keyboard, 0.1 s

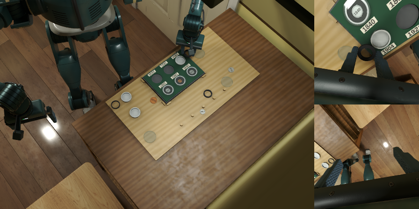R -390 1047 379, 0 100 0, -96 0 -27, 110. L 152 1270 800, 1 100 0, -97 1 25, 37. Base. Camera 2141, 1 92 40, 100 -1 0

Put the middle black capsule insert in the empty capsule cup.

L> a8 f3 s5 x5
